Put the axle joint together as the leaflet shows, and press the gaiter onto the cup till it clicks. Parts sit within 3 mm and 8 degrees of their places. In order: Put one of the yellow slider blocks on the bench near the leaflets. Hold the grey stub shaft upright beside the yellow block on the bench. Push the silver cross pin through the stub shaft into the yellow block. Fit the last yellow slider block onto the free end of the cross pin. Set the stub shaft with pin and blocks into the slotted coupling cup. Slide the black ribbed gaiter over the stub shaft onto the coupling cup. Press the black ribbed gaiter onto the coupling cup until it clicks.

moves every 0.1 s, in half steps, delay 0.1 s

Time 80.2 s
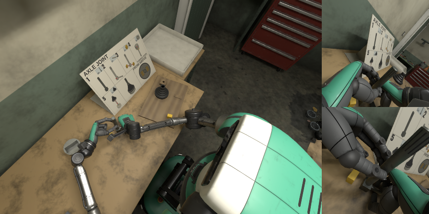C562 R472716330492600498456498590009t518529606i518564607m506543574r490540566l479539559e564689335 L461690323584530546547503412012t515469624i524441625m507441626r490457556l478458551e474684207

R504500502496500509500
R504500502496500509500
R504500502494500508500
R504500502494500508500
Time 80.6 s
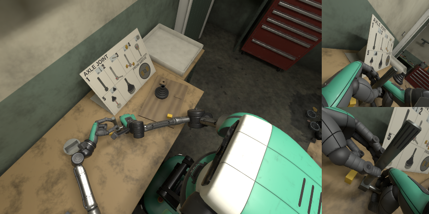C562 R472716330485599495456498590009t518529606i518564607m506543574r490540566l479539559e568691336 L462690324584530546547503412012t515469624i524441625m507441626r490457556l478458551e474684207

R504500502495500511500
R506502502496500509500
R504500502497500507500
hold
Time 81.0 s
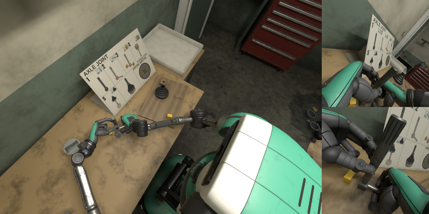C562 R473716330478597491456498590009t518529606i518564607m506543574r490540566l479539559e572692337 L462690324584530546547503412012t515469624i524441625m507441626r490457556l478458551e474684207

R500500500
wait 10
Lt502480493
hold
hold
Rt500502500i500498500
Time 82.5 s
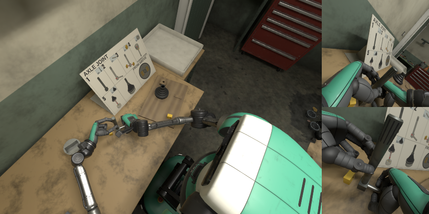C562 R473716330477597491457498590009t518529606i518564607m506543574r490540566l479539559e573693337 L462690324584530546547503412012t516469624i524441625m507441626r490457556l478458551e474684207

Rt500505501i501496501
Ri501496500
Rt500503500i501495500
Rt500502500i500495500
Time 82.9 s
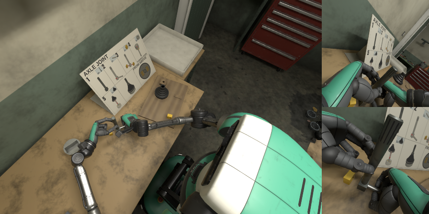C562 R473716330477597491457498590005t518532606i518562608m506543574r490540566l479539559e573693337 L462690324584530546547503412012t516469624i524441625m507441626r490457556l478458551e475684207

Ri500495500
Rt500499499i500499499
Rt500501498i500498498m500500498r500501498l500500499
Rt500505497i501496497m500500497r500500497l500500497
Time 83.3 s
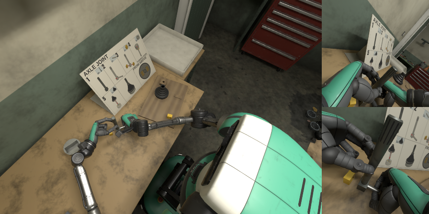C562 R473716330477597491457498590002t518533607i518558608m507543574r490540566l479539559e573693337 L462690324584530546547503412012t516469624i524441625m507441626r490457556l478458551e475684207

Rm500500497r500500497
Rt500506498i501494498m500500497r500500497l501501498
Rm500500497r500500497l501501498
Rm500500497r500500497l501501498
